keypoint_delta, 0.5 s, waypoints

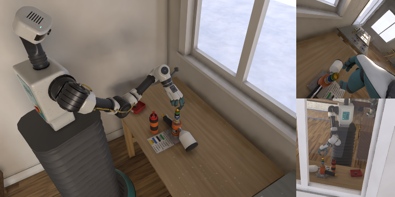R 119 928 980, 1 100 0, 65 0 -76, 36, tips 14 21 124, 24 72 125, 6 72 125, -10 40 63, -21 39 58. Base. Camera 1213, -3 66 75, 100 5 0

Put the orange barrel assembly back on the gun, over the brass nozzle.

R436484453480500461519500540t500500500i500500500m500500500r500500502l500500501 B500500500
